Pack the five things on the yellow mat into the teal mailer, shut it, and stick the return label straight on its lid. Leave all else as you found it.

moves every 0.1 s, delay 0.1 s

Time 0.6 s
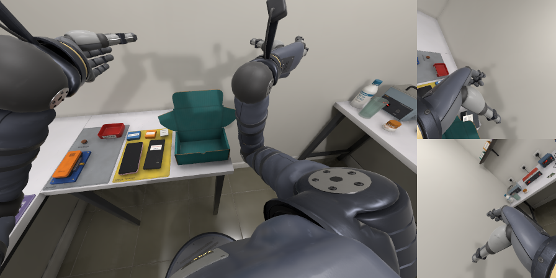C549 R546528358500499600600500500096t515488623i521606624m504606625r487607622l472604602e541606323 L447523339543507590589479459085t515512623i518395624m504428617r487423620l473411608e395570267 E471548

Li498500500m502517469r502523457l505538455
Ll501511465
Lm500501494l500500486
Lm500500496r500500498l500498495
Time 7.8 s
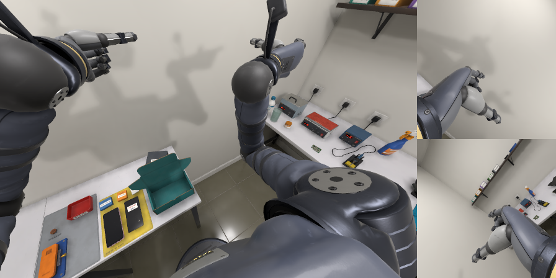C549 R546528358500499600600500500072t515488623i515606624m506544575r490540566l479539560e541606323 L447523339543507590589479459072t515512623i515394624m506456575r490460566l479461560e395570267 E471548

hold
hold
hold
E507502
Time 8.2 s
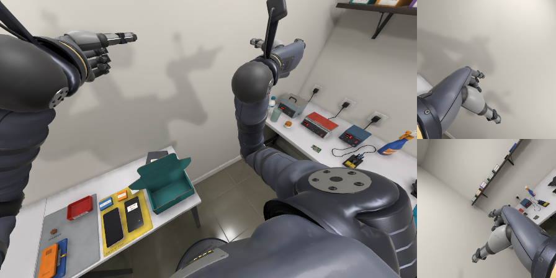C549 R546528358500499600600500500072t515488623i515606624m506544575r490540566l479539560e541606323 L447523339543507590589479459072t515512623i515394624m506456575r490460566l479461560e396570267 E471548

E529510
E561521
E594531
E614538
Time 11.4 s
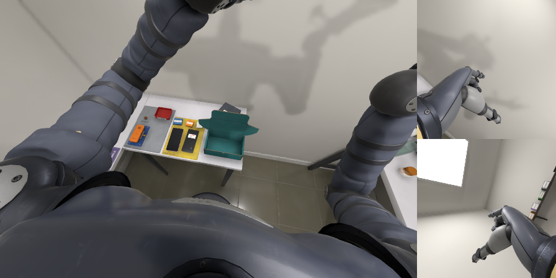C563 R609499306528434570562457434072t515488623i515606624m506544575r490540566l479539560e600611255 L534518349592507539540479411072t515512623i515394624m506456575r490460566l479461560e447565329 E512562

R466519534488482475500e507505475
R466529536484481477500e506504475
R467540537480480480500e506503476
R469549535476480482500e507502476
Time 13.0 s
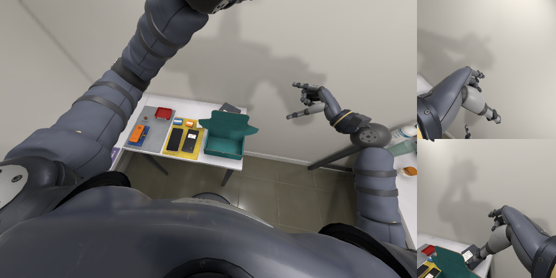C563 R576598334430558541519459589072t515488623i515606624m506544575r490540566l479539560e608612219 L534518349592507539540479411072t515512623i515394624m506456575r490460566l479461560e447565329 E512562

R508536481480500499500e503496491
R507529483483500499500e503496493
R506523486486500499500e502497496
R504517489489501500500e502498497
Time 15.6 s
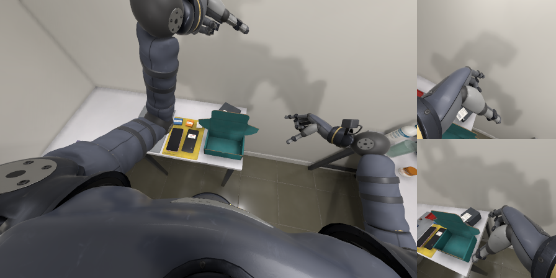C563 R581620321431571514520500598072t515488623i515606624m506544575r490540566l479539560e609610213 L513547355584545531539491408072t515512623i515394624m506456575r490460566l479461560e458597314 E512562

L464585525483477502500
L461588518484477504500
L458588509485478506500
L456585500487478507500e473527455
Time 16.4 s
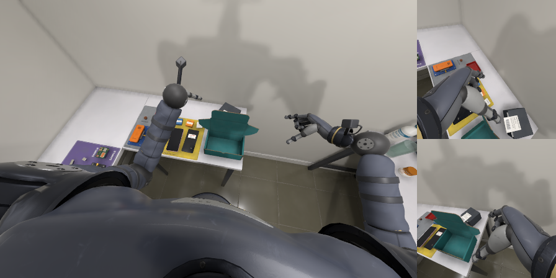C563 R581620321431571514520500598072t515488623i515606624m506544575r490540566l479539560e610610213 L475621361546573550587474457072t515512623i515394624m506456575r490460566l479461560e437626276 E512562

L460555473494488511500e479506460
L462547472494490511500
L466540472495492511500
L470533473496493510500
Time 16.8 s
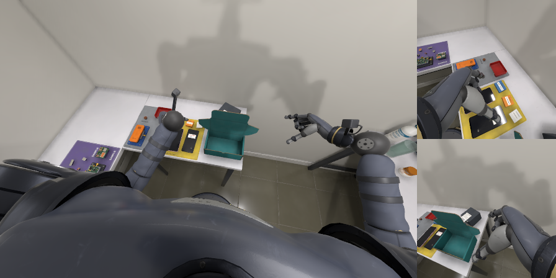C563 R581620321431571514520500598072t515488623i515606624m506544575r490540566l479539560e610610213 L457645350525584549596487475072t515512623i515394624m506456575r490460566l479461560e427629258 E512562

L474527476497495508500
L479521480498496507500
L484516484498497506500
L489511489498498504500
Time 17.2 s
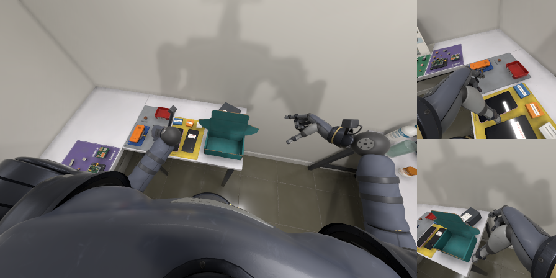C563 R581620321431571514520500598072t515488623i515606624m506544575r490540566l479539560e610610214 L445656340511587547598497482072t515512623i515394624m506456575r490460566l479461560e422628247 E512562

L494506494499499502500
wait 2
L500499500
hold
Rt500503501i500497501 L500501500t500497501i500503501
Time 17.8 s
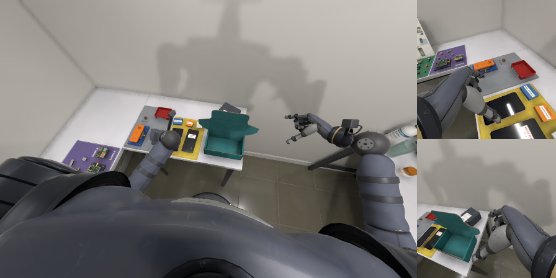C563 R581620321431571514520500598072t515488623i515606624m506544575r490540566l479539560e610610213 L443658337508588546599500484072t515512623i515394624m506456575r490460566l479461560e420627244 E512562

Rt500511501i500489501 L502506502t500495501i500504501
Rt500511501i500489501 L506512504i500504501
Rt500513500i500487500 L509519506t500495501i500505501
Rt500511500i500487500 L511524507t500495501i500507501m500500499r500500499e508502507
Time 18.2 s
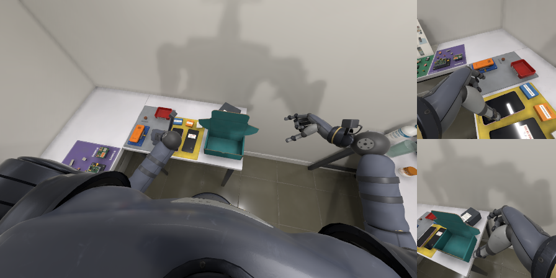C563 R581620321431571514520500598057t515497625i515595625m506544575r490540566l479539560e610610213 L444661338508588546599500484065t515508624i516399625m506456575r490460566l479461560e422628244 E512562

R500500500500499500500t500512500i500487500 L511522507t500498500i500502500
Rt500514500i500487500 L508516505
Rt500512500i500488500 L504509502
Rt500510500i500495500
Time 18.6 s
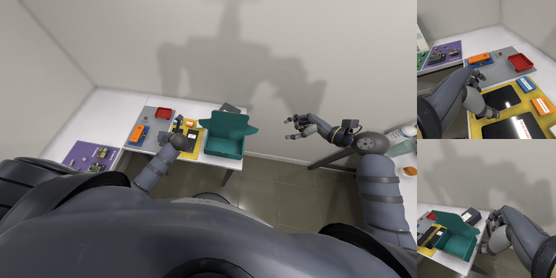C563 R581620321430571514519500598035t515512624i515580625m506544575r490540566l479539560e610610213 L448670341508588546599500484060t515504625i516403625m506456574r490460566l479461560e425629247 E512562

Rt500507500i500496500
Rt500502500i500497500
Rt500503500i499497500
Rt500505499i500494499m500500499r500500499l500500499
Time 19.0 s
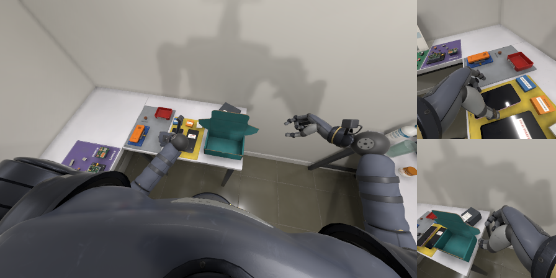C563 R581620321431571514519500598022t515522624i516572625m506544575r490540566l479539560e610610214 L449671341508588546599500484061t515505624i516402625m506456574r490460566l479461560e426629247 E512562

Rt500502500i500499500l500499500 L500501500
Rt500505499i500494499l500500499 L500507502
Rt500499500i500501500m500500501l500500501 L501514505
L501521508
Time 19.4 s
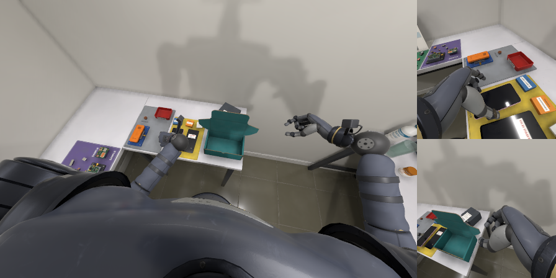C563 R581620321431571514519500598016t515525624i516569625m506544574r490540566l479539559e610610214 L449672341508588546599500484061t515505624i516402625m506456574r490460566l479461560e426629247 E512562

L501525508
L501523506
L501519504e503501506
L500517501e501501505
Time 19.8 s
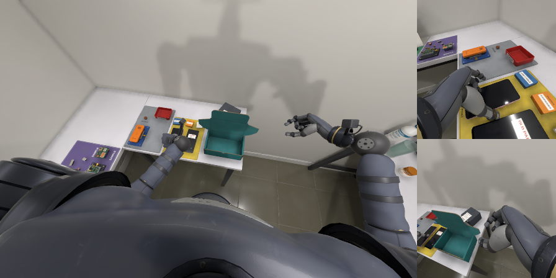C563 R581620321431571514519500598018t515524624i516570625m506544575r490540566l478539560e610610213 L449682344508588546599500484061t515505624i516402625m506456574r490460566l479461560e429630250 E512562

L499515500e502500503
L500509500e502500502
hold
hold
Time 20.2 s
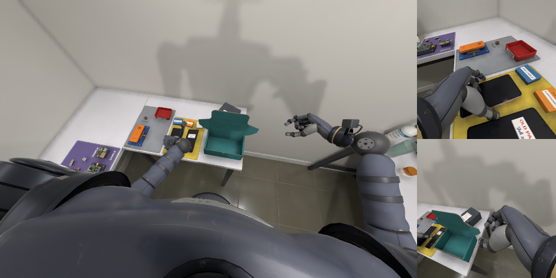C563 R581620321431571514519500598018t515524624i516570625m506544575r490540566l478539560e610610214 L449688345508588546599500484060t515505624i516402625m506456574r490460566l479461560e430630251 E512562

hold
hold
Lt500496500i500504500
Lt500488500i500513500
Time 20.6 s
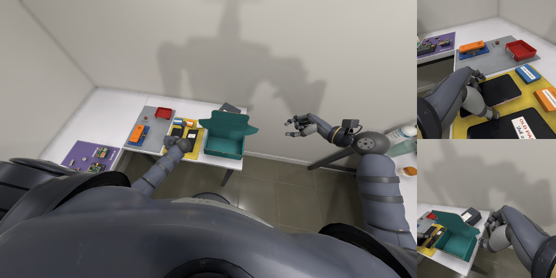C563 R581620321431571514519500598018t515524624i516570625m506544575r490540566l478539560e610610214 L449688345508588546599500484060t515504624i516402625m506456574r490460566l479461560e430630251 E512562

Lt500488500i500513500
Lt500497500i500503500
Lt500492501i500509501m500500498r500500498l500500498
Lt501482500i501518500m500500497r500500497
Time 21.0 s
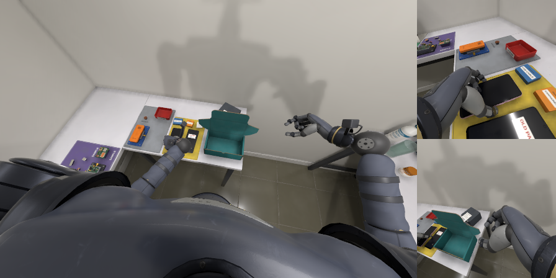C563 R581620321431571514519500598018t515524624i516570625m506544575r490540566l478539560e610610214 L449688345508588546599500484048t515496624i515411625m506456574r490460566l479461559e430630251 E512562

Lt501477499i501523499m500500497r500500497l501500497
Lm500500497r500500497
Lt501476498i502523498m500500497r500500497l501499498
Lm500500497r500500497l500500498
Lm500500497r500500497l500500498
L500499500i501523498m500500497l500500498
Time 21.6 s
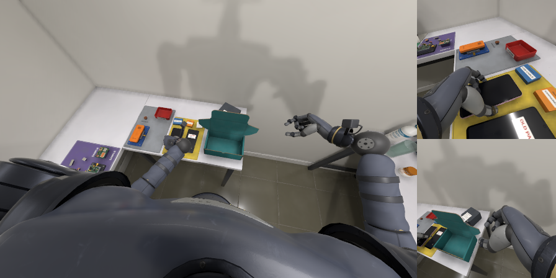C563 R581620321431571514519500598018t515524624i516570625m506544575r490540566l478539560e610610214 L449688345508588546599500484045t515495625i516412626m506456568r490460561l479460555e430630251 E512562

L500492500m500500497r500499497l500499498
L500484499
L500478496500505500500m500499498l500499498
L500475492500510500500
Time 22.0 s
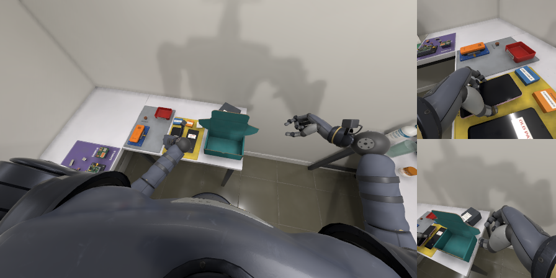C563 R581620321431571514519500598018t515524624i516570625m506544575r490540566l478539560e610610213 L449685345508588546599500484045t515494625i515412626m506456565r490459558l478459553e429630250 E512562

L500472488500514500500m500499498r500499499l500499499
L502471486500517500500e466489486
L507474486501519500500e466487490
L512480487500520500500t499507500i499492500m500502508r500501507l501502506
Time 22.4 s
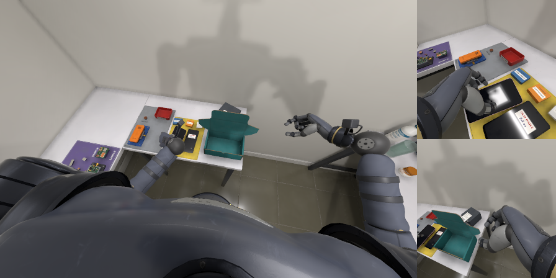C563 R581620321430571514519500598018t515524624i516570625m506544575r490540566l478539560e610610214 L450673340517588544593500464021t516478624i516430625m506455563r490458556l478458551e418626245 E512562

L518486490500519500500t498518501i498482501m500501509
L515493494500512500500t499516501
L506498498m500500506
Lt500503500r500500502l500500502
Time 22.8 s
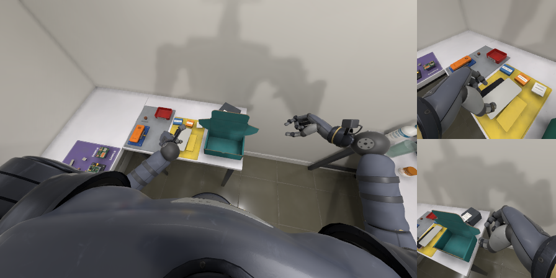C563 R581620321431571514519500598018t515524624i516570625m506544575r490540566l478539560e610610214 L457666335527588538582500442035t515488624i515418625m506456571r490460563l479460557e409623243 E512562

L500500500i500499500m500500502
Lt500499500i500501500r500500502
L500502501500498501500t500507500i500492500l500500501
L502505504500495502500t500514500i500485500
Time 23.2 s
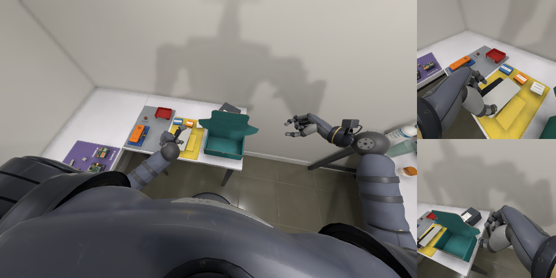C563 R581620321431571514519500598018t515524624i516570625m506544575r490540566l478539560e610610214 L457666335527588538581500442039t515491624i515416625m506456574r490460565l479460559e409623243 E512562

L504509507499491503500i500487500
L505512509499488505500
L505514510499487505500
L505514511500487505500
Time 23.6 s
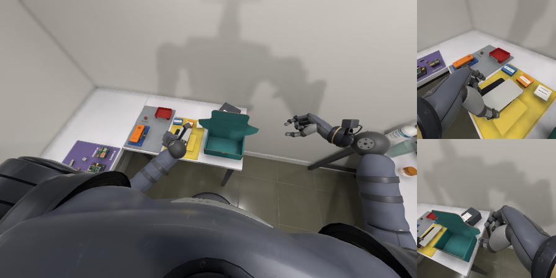C563 R581620321431571514519500598018t515524624i516570625m506544575r490540566l478539560e610610214 L458670338518590540588504452060t515504624i515402625m506456574r490460566l479461559e418627245 E512562

L505511509500488505500
L504508507499491504500
L502505504499494502500e510502511
L501503502e500500509
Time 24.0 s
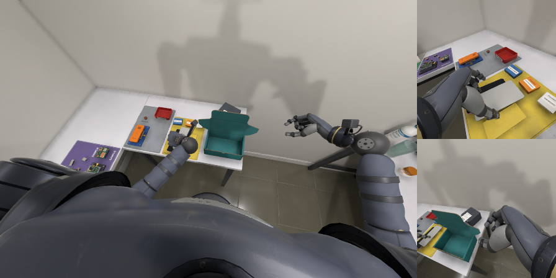C563 R581620321431571514519500598018t515524624i516570625m506544575r490540566l478539560e610610214 L460675342505591541594510468060t515505624i515402625m506456574r490460566l479461559e431630251 E512562

L500501501500499500500e497499505
Le498499502
hold
hold
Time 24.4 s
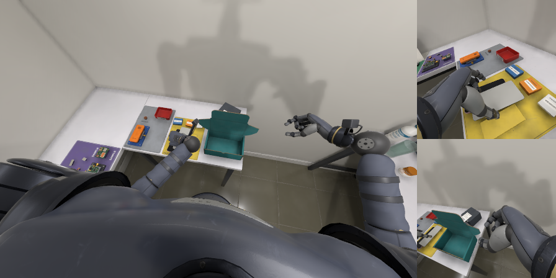C563 R581620321431571514519500598018t515524624i516570625m506544575r490540566l478539560e610610214 L460676343503591541595510471060t515505624i515402625m506456574r490460566l479461559e431630253 E512562

L499505503
L498511507500499500500
L498516507
L499518504e499499508
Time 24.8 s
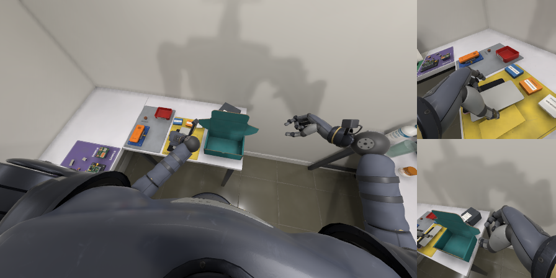C563 R581620321431571514519500598018t515524624i516570625m506544575r490540566l478539560e610610214 L459678344503591541595510471060t515505624i515402625m506456574r490460566l479461559e432630254 E512562

L500515503e497499508
L498510503e499500505
L496506502e499500502
L493502502e496499501
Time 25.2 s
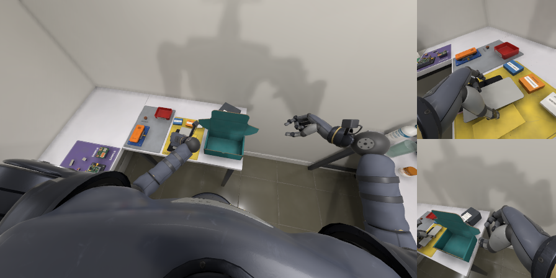C563 R581620321431571514519500598018t515524624i516570625m506544575r490540566l478539560e610610214 L459685346503591541595510471060t515505624i515402625m506456574r490460566l479461559e432630257 E512562

L491500502
L490500502
L490500503
L490500503
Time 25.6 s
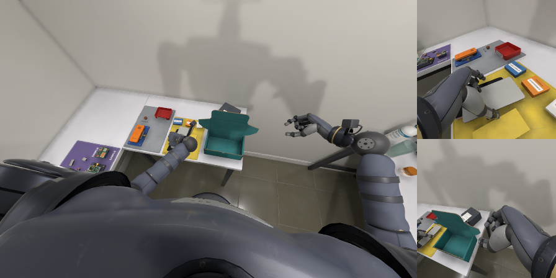C563 R581620321431571514519500598018t515524624i516570625m506544575r490540566l478539560e610610214 L455685347503591541595510471060t515505624i515402625m506456574r490460566l479461559e429629257 E512562

L493500502
L496500500
L499501497500500499500
L500503494499500497500
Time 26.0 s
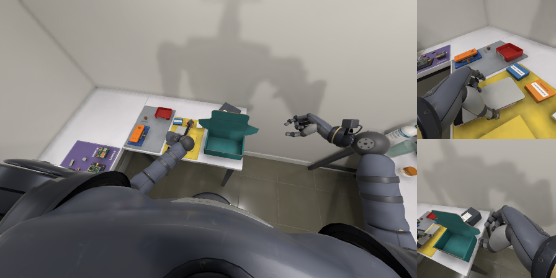C563 R581620321431571514519500598018t515524624i516570625m506544575r490540566l478539560e610610214 L452685348503591541595510471061t515505624i515402625m506456574r490460566l479461559e428629257 E512562

L500504492499500495500
L501505493499500494500
L501505495498500495500
L500503497499500497500
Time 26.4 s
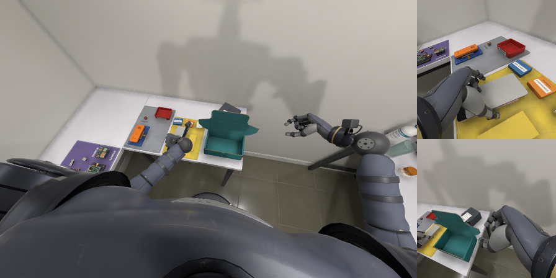C563 R581620321431571514519500598018t515524624i516570625m506544575r490540566l478539560e610610214 L453687345509591540596503471061t515505624i515402625m506456574r490460566l479461559e426629254 E512562

hold
L500500500500500499500
hold
hold
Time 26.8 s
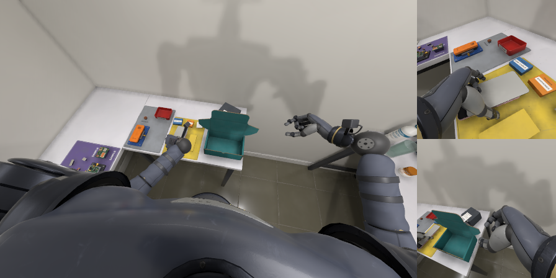C563 R581620321431571514519500598018t515524624i516570625m506544575r490540566l478539560e610610214 L453688344512591539596500471061t515505624i515402625m506456574r490460566l479461559e426629253 E512562

Lt500495500i500505500
L500501499t500487500i500513500
Lt500488500i500512500
Lt500497500i500503500
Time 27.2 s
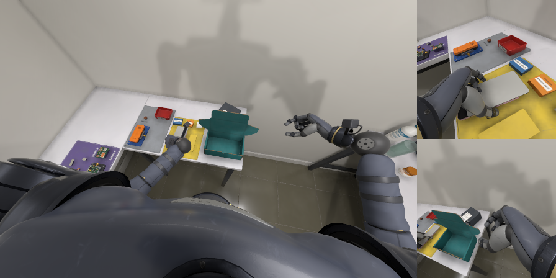C563 R581620321431571514519500598018t515524624i516570625m506544575r490540566l478539560e610610214 L453688344512591539596500471049t515497624i515410625m506456574r490460566l479461559e425629253 E512562

Lt500490501i501511501m500500498r500500499l500500499
Lt501479499i502523499m500500497r500500497l500500497
Lt501472497i502530497m500500497l501500497
Lt501473497m500500497r500500497
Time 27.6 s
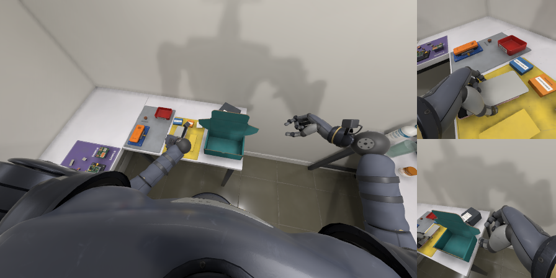C563 R581620321431571514519500598018t515524624i516570625m506544575r490540566l478539560e610610214 L453688344512591539596500471045t515494625i515412626m506456572r490460564l478460557e426629253 E512562

Lt501471497i502531496m500500497r500500497l501499498
Lm500500497l500500498
Lm500500497r500500497l500500498
L501499500t502472496m500500497l500500498
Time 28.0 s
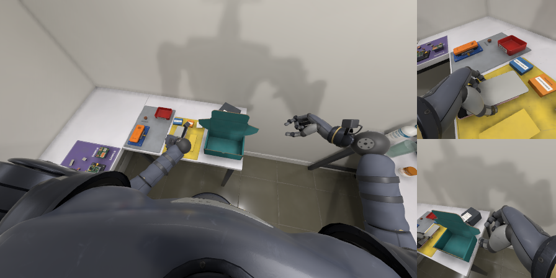C563 R581620321431571514519500598018t515524624i516570625m506544575r490540566l478539560e610610214 L453688344512591539596500471044t515493625i514412625m506456568r491460561l479460555e426629253 E512562

L501493500m500500497r500499497l500499498
L501486500
L500481498500503500500m500499497r499499498l500499498e490497499
L500478495500506500500e485496497
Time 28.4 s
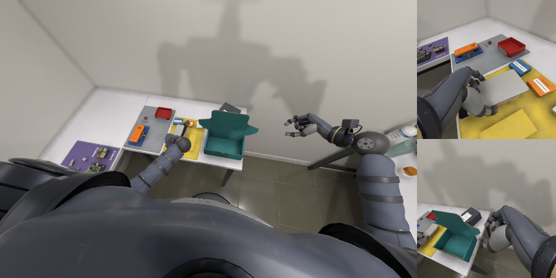C563 R581620321430571514519500598018t515524624i516570625m506544575r490540566l478539560e610610213 L453684344512591539596500471044t515494624i514412625m506456565r491459558l479459553e425629253 E512562

L501474491500510500500t502473497i503529497r499499499e479494492
L503470487500515500500t502474497i503528497l500499499e473491490
L507471486500517500500t502475498i503527498r500498499e472489492
L512475488500518500500
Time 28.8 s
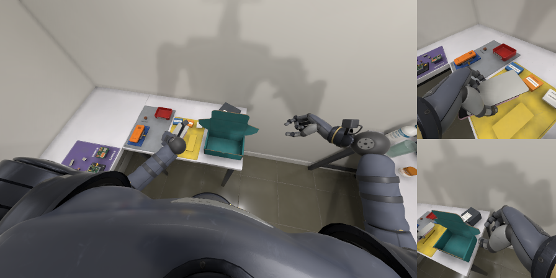C563 R581620321430571514519500598018t515524624i516570625m506544575r490540566l478539560e610610214 L455673339519591536589500454045t515494624i515412626m506455563r490458556l478458551e416626250 E512562

L518481490500518500500t501476498
L523487492500518500500t502474498i502527497
L527492493500518500500t502471497i502529496
L530494494500518500500t502470497
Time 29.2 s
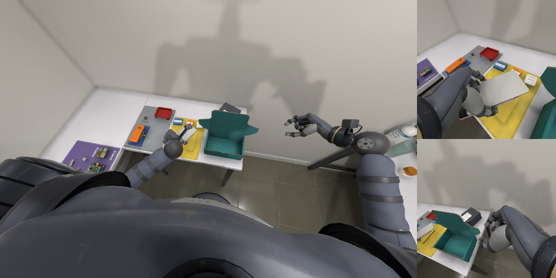C563 R581620321431571514519500598018t515524624i516570625m506544575r490540566l478539560e610610214 L464665335528592529573500432045t515495625i515413626m506455563r490457556l478458551e408622249 E512562

L531496494500518500500i502529496e496498510
L531496495500518499500e496497512
L531497496500518499500t503470496e499499513
L532498496500518500500e502500514
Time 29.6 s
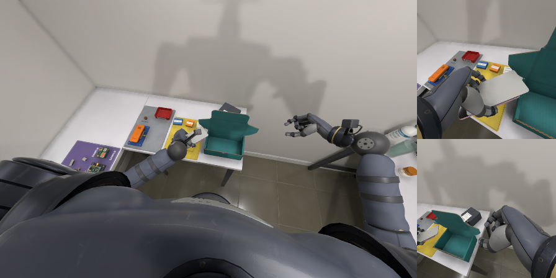C563 R581620321431571514519500598018t515524624i516570625m506544575r490540566l478539560e610610214 L478664332535591521552500414045t515495625i515413626m506455563r490457556l478458551e407622253 E512562

L533499498500518500500e504501516
L535499500500518499500e507501518
L537501502500518499500e510502520
L538502503500518500500t502472497i502528496e513501522
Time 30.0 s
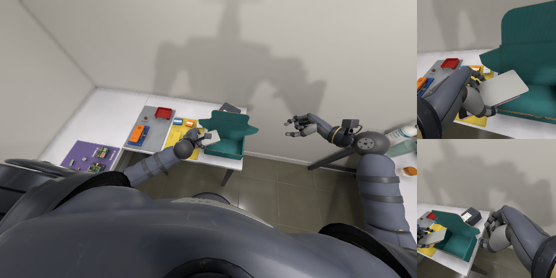C563 R581620321431571514519500598018t515524624i516570625m506544575r490540566l478539560e610610214 L493664331539591510526500403045t515494624i515413626m506455563r490457556l478458551e409622260 E512562

L539503504500518500500e515501524
L539503505500518500500t502473497i502526497e516501525
L538504505500518500500t502474497i502525497e517500526
L536503504500517499500t502475498e517498525
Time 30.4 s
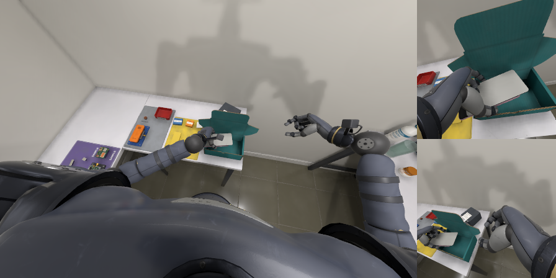C563 R581620321431571514519500598018t515524624i516570625m506544575r490540566l478539560e610610214 L510666332540592499499500400045t516495624i515413626m506455563r490457556l478458551e416623270 E512562

L528502503500513499500i502524498e514497519
L519501502500508500500t501476498e510498513
L510500501500504500500i502523498
L504499500500502500500
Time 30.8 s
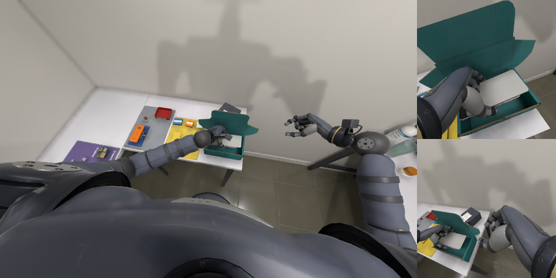C563 R581620321431571514519500598018t515524624i516570625m506544575r490540566l478539560e610610213 L521667333540592492482500402046t516495624i515413626m506455563r490457556l478458551e423622279 E512562

Li501524498
hold
hold
L500509500
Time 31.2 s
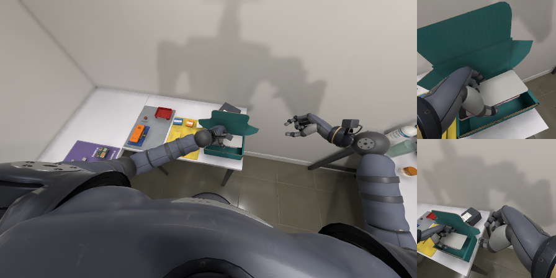C563 R581620321431571514519500598018t515524624i516570625m506544575r490540566l478539560e610610214 L522667333539592492480500402045t515495624i514413625m506455563r490457556l478458551e423622280 E512562

L500519499t502474498i503525498
L500528499
L500532499
L500531499i502526497
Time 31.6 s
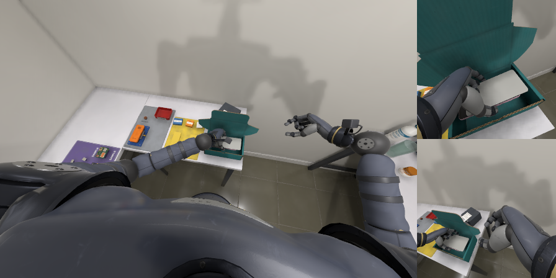C563 R581620321431571514519500598018t515524624i516570625m506544575r490540566l478539560e610610214 L522677333539592492481500402045t516494625i515413626m506455563r490457556l478458551e425623278 E512562

L500527500t501473497i502527497
L500521500t501472497i502528497
L499514499
L499507500
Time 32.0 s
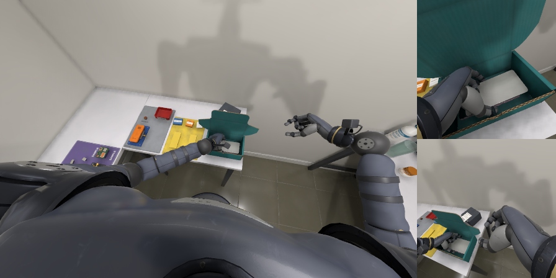C563 R581620321431571514519500598018t515524624i516570625m506544575r490540566l478539560e610610213 L522688333540591492480500402045t515494624i515413626m506455563r490457556l478458551e428625275 E512562

L500501500
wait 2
L500501500t501486500i501514500
Lt500499500i500500501
Lt500502500i500499500
